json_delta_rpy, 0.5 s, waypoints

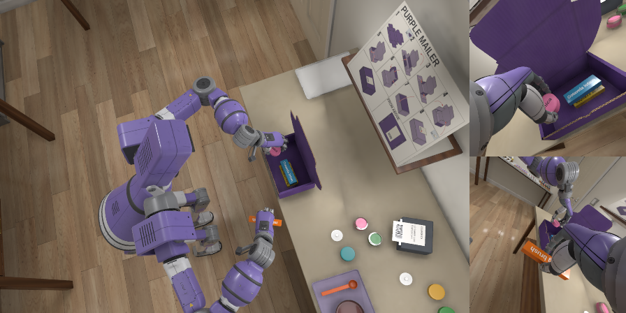R 410 -216 148, 7 19 -98, 37 91 20, 19, tips 15 30 125, 21 65 126, 4 64 125, -13 63 121. L 547 52 121, 0 0 -100, -100 2 0, 43, tips 15 -17 125, 21 -74 125, 4 -76 125, -13 -69 122. Base. Camera 444 -503 1599, -4 37 -93, 95 -28 -15

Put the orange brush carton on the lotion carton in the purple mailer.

{"right": {"position": {"x": -0.1, "y": 0.4, "z": 0.1}, "rotation": {"roll": 0.1, "pitch": 0.0, "yaw": 0.0}, "grip": 0.05, "thumb": {"thumb_x": -1.3, "thumb_y": 12.2, "thumb_z": -3.2}, "index": {"index_x": 0.3, "index_y": -6.4, "index_z": -2.0}, "middle": {"middle_x": 0.2, "middle_y": -2.1, "middle_z": -0.7}, "ring": {"ring_x": 0.2, "ring_y": -2.5, "ring_z": -0.9}}, "left": {"position": {"x": 26.5, "y": -2.9, "z": -79.6}, "rotation": {"roll": 0.3, "pitch": -0.1, "yaw": 1.4}, "grip": 0.29, "thumb": {"thumb_x": 0.1, "thumb_y": -11.4, "thumb_z": -2.2}, "index": {"index_x": -0.2, "index_y": 7.3, "index_z": -1.1}, "middle": {"middle_x": 0.4, "middle_y": 3.9, "middle_z": -0.9}}, "base": {"forward": 0.0, "left": 0.1, "turn_left": 0.0}}
